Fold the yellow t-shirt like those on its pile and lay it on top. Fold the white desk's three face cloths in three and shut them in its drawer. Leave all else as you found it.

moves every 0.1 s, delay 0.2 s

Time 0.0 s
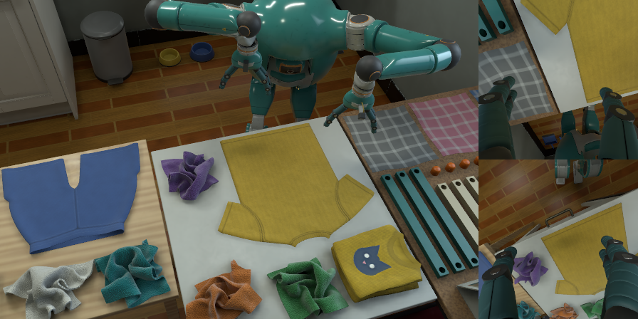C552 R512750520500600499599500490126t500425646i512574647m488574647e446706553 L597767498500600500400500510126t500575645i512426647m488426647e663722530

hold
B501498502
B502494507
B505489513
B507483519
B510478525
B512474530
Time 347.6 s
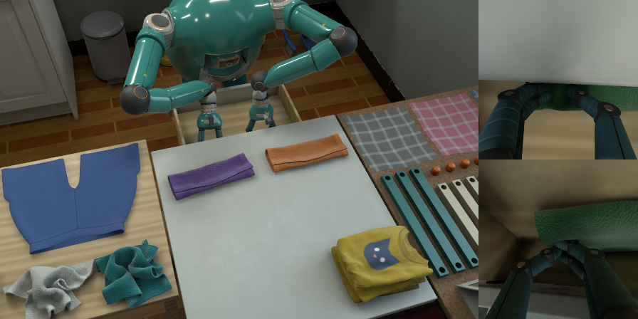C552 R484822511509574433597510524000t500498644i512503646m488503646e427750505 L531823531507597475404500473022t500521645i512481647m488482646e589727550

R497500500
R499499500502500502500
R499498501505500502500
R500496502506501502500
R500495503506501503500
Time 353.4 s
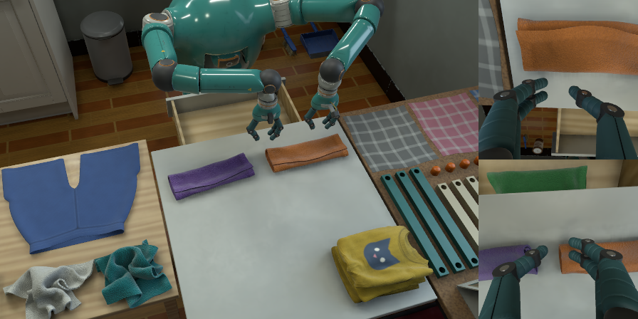C552 R531786500501600498596500528032t500475645i512524647m488524647e456728509 L579785513501600498404500473032t500525645i512476647m488476647e613716579

R518502484 L517503485
R513502489 L511502489
R506501494 L506501494
R502500498
hold
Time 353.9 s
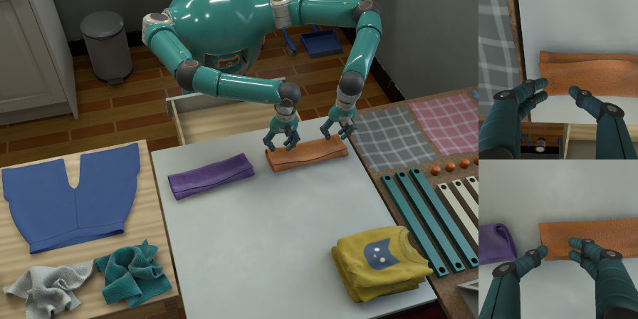C552 R543788490500600500596500528032t500475645i512524647m488524647e472733514 L591787504500600500404500473032t500525645i512476647m488476647e611719574

hold
hold
R500502500 L500502500
R500505500 L500504500
R501506500 L500506500501500500500
R501506500 L499506500
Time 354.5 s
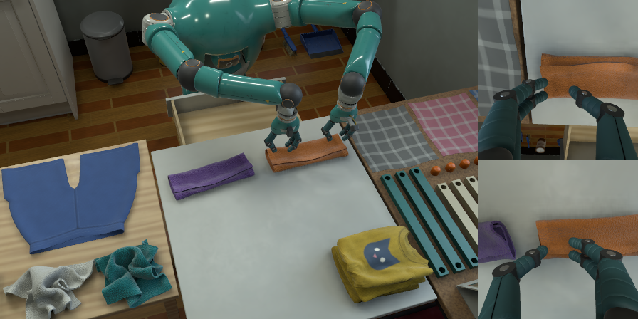C552 R543788490500600500596500528032t500475645i512524647m488524647e472733514 L591787504500600500404500473032t500525645i512476647m488476647e611719574

R500506500 L500505500
R500506500 L500505500
R500505500 L500505500
R501505500 L500505500
R501505500 L500505500
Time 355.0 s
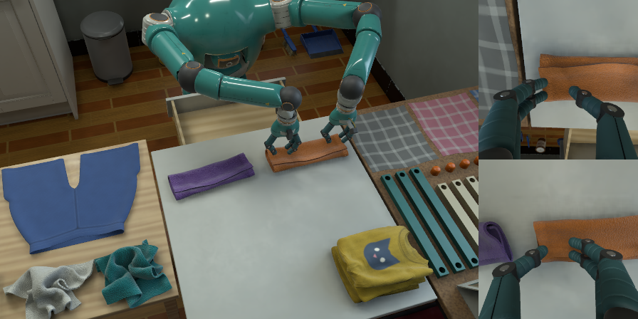C552 R543791490500600500596500528032t500475645i512524647m488524647e472735514 L591791504500600501404500473032t500525645i512476647m488476647e611721574

R500506500 L500505500
R500506500 L500505500
R500505499e501500500 L500505500
R501505500e500498501 L500505500
R501505500e501502500 L500505500
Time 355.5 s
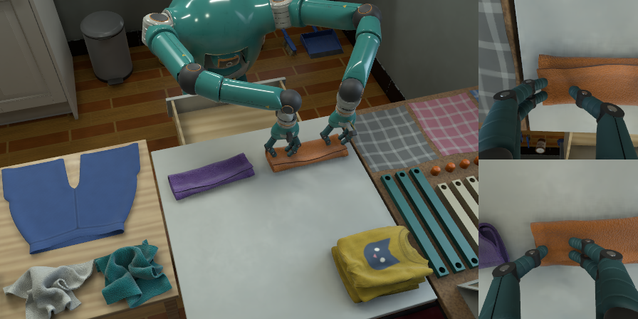C552 R543794490500600500596500528032t500475645i512524647m488524647e472736514 L591793504500600501404500473032t500525645i512476647m488476647e611721573

R500506500e499502500 L499506501
R500505500e499502500 L499505500
R500504500 L500504500
R500505500 L501505500
R500504500 L500504500
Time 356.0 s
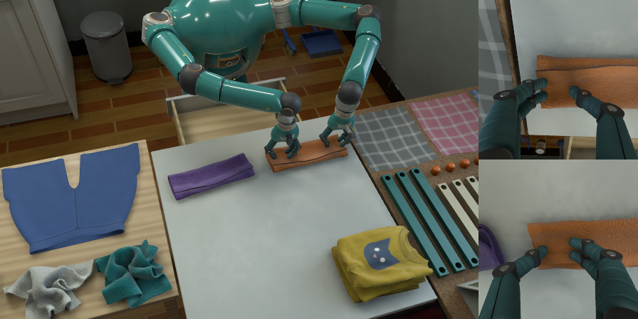C552 R544796490500600499596500528032t500475645i512524647m488524647e472736514 L591796504500600501404500473032t500525645i512476647m488476647e611722573

R500504500 L500504500
R500499500m500501499 L500500500
hold
hold
hold
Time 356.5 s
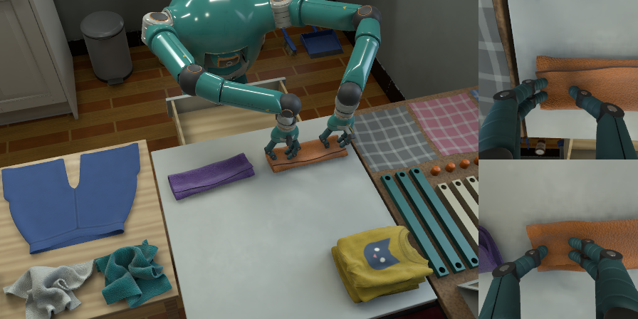C552 R544797490500600499596500528031t500475645i512524647m488524647e472737514 L591797504500600501404500473032t500525645i512476647m488476646e611722573

Ri500501500
Rt500499501m500500501
R500501500
R500503500 L500502500
R500504500t500499500 L500503500
Ri500501500 L500504500t500501500
R500504500
hold
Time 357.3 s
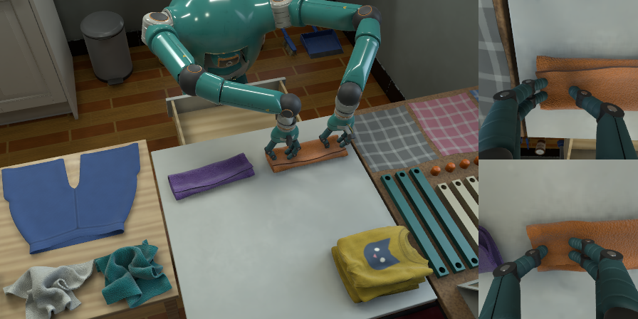C552 R544798490500600499596500528032t500475646i512524646m488524647e472737514 L591797504500600501404500473032t500525645i512476647m488476646e611722573

R500504500t500503499i500499500m500498500 L500504500t500498500i500502500m500502500
R501504500t500508498i500495499m500494499 Lt500493498i500506499m500505499
R502505500t500513496i500491498m500491498 L499504500t500488497i500509498m500509498
Rt500512496i500491497m500490497 L498504499t500487496i500510497m500510497
R501504500t500509497i500491498m500491498 L498504499t500490497i500508498m500508498
R501504500t500507498m500492498 L498504500t500493498i500507499m500507499
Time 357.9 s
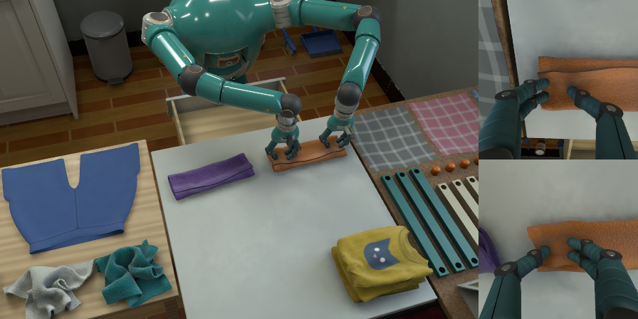C552 R545798490501600499596500528019t500483643i512520645m488520646e473738514 L590797504500600500404500473019t500518644i512482645m488481645e611723572

R501504500i500494499 L499504500t500494498
R501505500t500505499i500494499m500493498 L499504500t500494499i500505500m500505500
R501505500t500505499i500494499 L499504499i500505499m500505499
R501505500m500493499 L498504499t500494498
R501505500t500505499i500494499m500493499 Lt500493498i500505499m500505499
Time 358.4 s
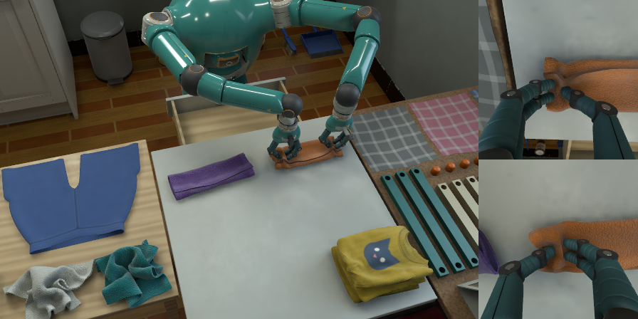C552 R545798491501600499596499528011t500487642i512515645m488516645e474738515 L589798503500600500404500473007t500512642i512488644m488487644e611723572

R501505500t500506499 L498505500
R501505500t500506498m500494498 L498505499m500505499
R501505500t500507498i500494499m500493498 L498504499t500494498i500505499m500506499
R502505500 L498505499i500506499
R502505500 L498505499t500493498
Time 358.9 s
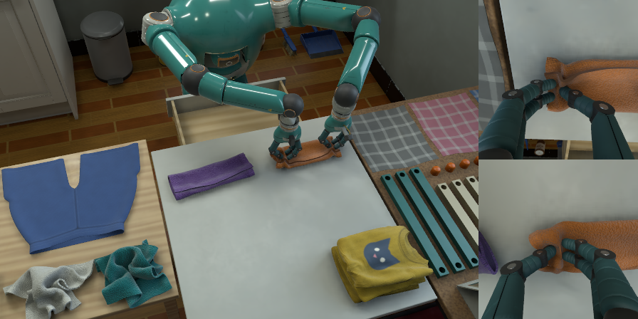C552 R546798491501600499596500528008t500488643i512513645m488513645e475738515 L589798503500600500404500473005t500510643i512489644m488488644e611723571

R502505500t500508497i500494498 L498505499t500493497m500507498
Li500506498
Rm500494498 L499505500t500493497i500507498
hold
hold
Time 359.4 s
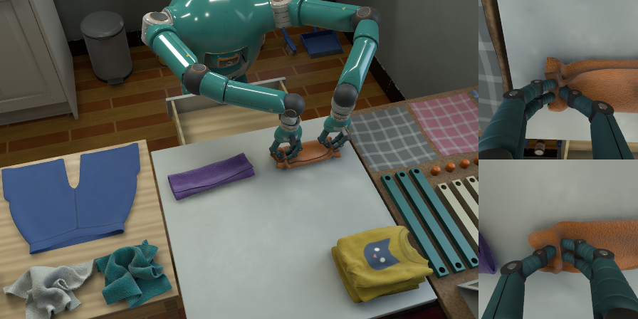C552 R546798491500600499596500528007t500488643i512512645m488512645e476738516 L588798503500600500404500472003t500510643i512489645m488489645e610723571

L499504500
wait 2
R501503500501500500500 L500503500
R501501500 L500500500
R501498501 L500496500
R501493501 L500493500t500492497
R500489501 L500489500m500506498
R499488501m500493498 L500487501
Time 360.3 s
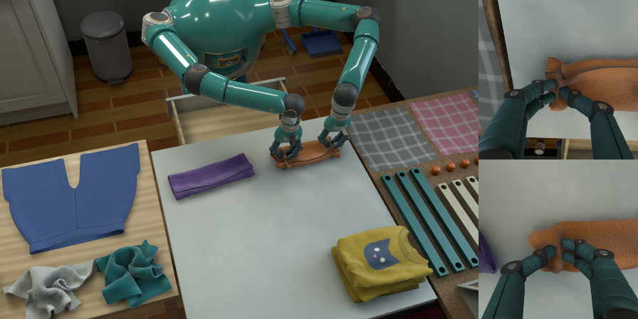C552 R547798491500600500596500527007t500488643i512512645m488512645e476738516 L588797503500600501404500473003t500510643i512490645m488490645e610722571

R499487501i500494498 L500487501i500507498m500507498
R499487501 L500487501
R498487502t500508497 L500487502
R498487502 L499487503t500491496i500507497m500507498
R498488503i500494498 L498487503
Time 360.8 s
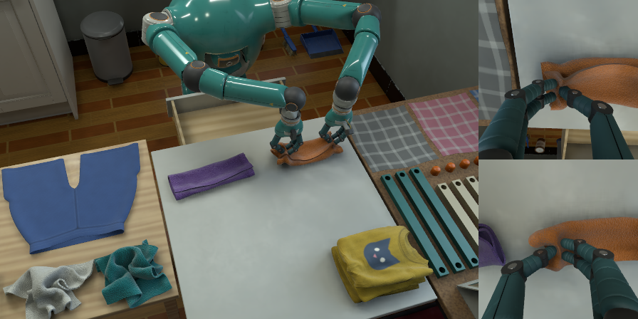C552 R546791491500600500596500528006t500489643i512512645m488512645e475735516 L588790503500600501404500473002t500510644i512490645m488490645e611720573

R497488503m500492497 L498488503
R497489503t500508497 L498490503i500507497m500507497
R497491503i500493498 L498491503
R497493503 L498493503
R498495502 L498495502
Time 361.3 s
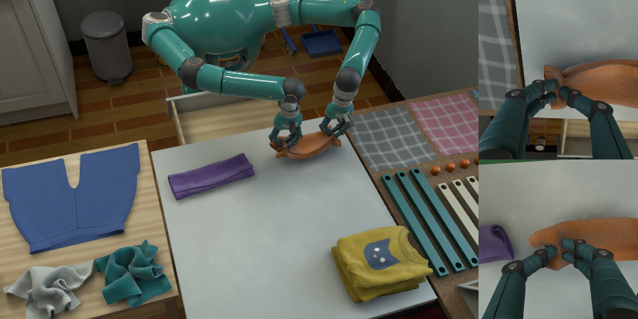C552 R545784493500600500596500528006t500489643i512512645m488512646e473731515 L587783505500600501404500473002t500510644i512491645m488491645e611717575

R500498501501500500500t500509496 L499498501
hold
hold
hold
hold
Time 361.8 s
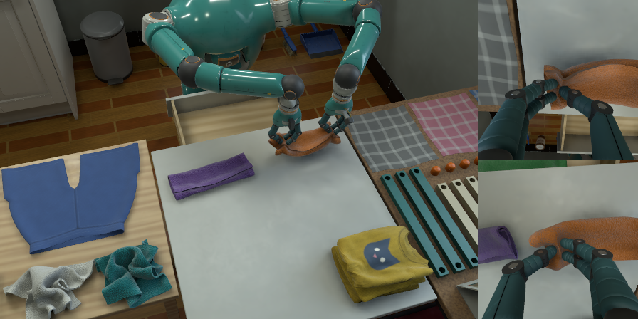C552 R544782494500600501596500527005t500489644i512511646m488512646e473730515 L586781506500600501404500473002t500510644i512491645m488491645e611717575

R497500504 L498500504
R495499508 L496499508
R492499512e486493496 L493498512499500500500
R489499516e484493495 L490498516e504494510
R486498519 L487498520
R485498521500500501500 L485499521
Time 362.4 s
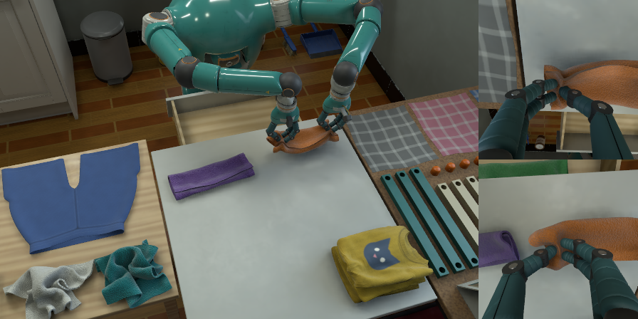C552 R542782497500600501596499528005t500489644i512511646m488512646e469729514 L584781509500600500404500473002t500510644i512491645m488491645e612717577

R484500522500500501500 L485500521
R483499521 L485499521
R482499520 L484499521
R482500519 L483499520
R482500518 L482500518
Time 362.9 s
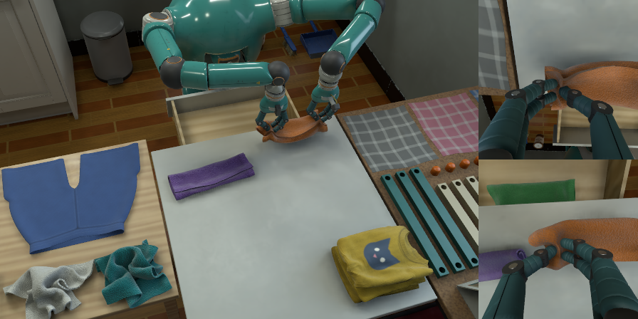C552 R532781509500600500596500527005t500489644i512511646m488512646e456727510 L575780521500600500404500473002t500510644i512491645m488491645e615714584

R482500518e483494499 L482500518e499494503
R482500518 L482500518
R481499517500500501500 L481500517
R480500515 L480500515
R479501514 L479500515
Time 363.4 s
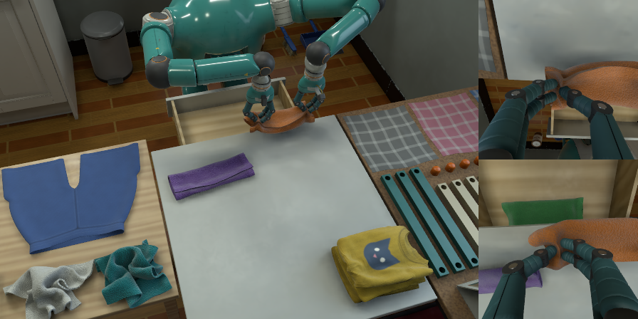C552 R522781519500600500596500527005t500489644i512511646m488512646e447724508 L565780531500600499404500473002t500510644i512491645m488491645e614712585

R477502514500500500500 L478501514
R476502514 L477502514
R476503513 L476503514
R476504512 L476504513e489492489
R475504512 L476504512
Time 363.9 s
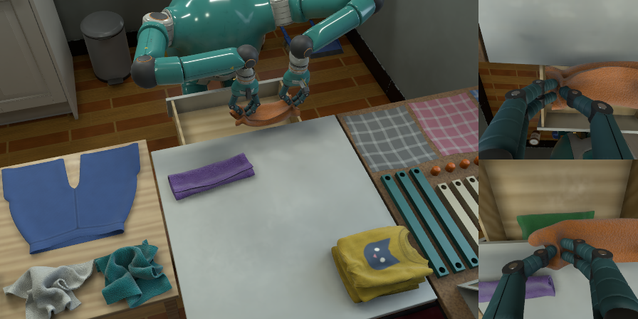C552 R510782526500600500596500527005t500489644i512511646m488512646e436724508 L552781538500600500404500473002t500510644i512491645m488491645e611710581

R476505512 L476505512
R477506512 L478506512
R479506512 L480506511
R481508512 L481508512
R483510512e488500503 L482510512
